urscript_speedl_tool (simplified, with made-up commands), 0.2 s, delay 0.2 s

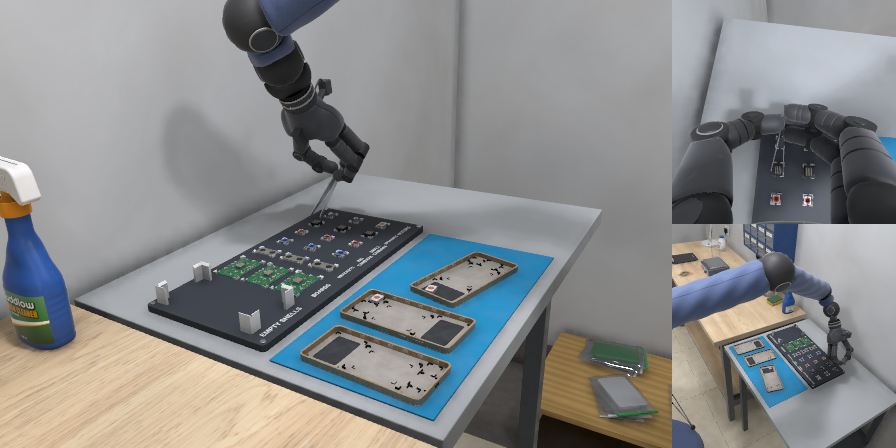R -7 319 1085, 32 82 47, 85 -2 -53, 0, tips 0 -11 159, 15 9 160, -15 10 160. Base. Camera 407, -1 36 93, 100 4 0

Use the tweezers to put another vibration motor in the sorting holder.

speedl(in_tool([0.002, 0.015, -0.016, 0.00, 0.00, 0.00]), a=5)
rq_move(255)
set_thumb([0.000, 0.000, 0.000])
set_index([0.000, 0.000, 0.000])
set_middle([0.000, 0.000, 0.000])
set_base([0.000, 0.000, 0.00])
